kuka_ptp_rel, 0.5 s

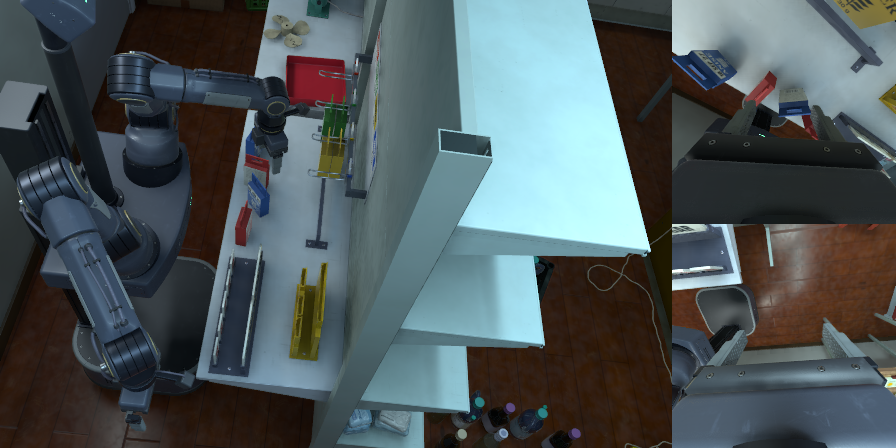R joints 51 -3 -5 93 -12 73 -54, 226 -549 222, 0 0 -100, 0 -100 0, 110. L joints -82 54 -91 107 36 73 11, 383 109 183, 0 0 -100, 49 -87 0, 79. Torso joints 560. Base. Camera 459 -895 1436, 7 55 -83, 99 7 13

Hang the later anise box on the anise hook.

R: PTP_REL {A1 -0.03, A2 -0.07, A3 0.04, A4 0.11, A5 -0.04, A6 -0.04, A7 0.08}
L: PTP_REL {A1 -3.82, A2 5.67, A3 2.23, A4 3.81, A5 6.32, A6 -2.17, A7 10.91}
